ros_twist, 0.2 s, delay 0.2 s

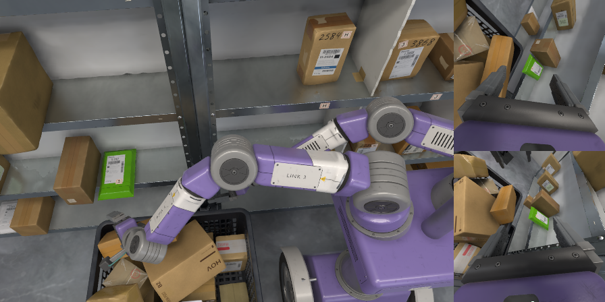R 200 556 811, 14 87 -47, 65 28 71, 94. L 98 822 765, 51 54 -67, 65 27 71, 91. Camera -290 530 1666, 58 -4 -81, -9 -100 -1

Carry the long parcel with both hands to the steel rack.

right_twist: {linear: {x: 0.001, y: 0.001, z: -0.094}, angular: {x: 0.00, y: 0.00, z: 0.00}}
right_gripper: {position: 0.094}
left_twist: {linear: {x: 0.000, y: 0.001, z: -0.089}, angular: {x: 0.00, y: 0.00, z: 0.00}}
left_gripper: {position: 0.091}
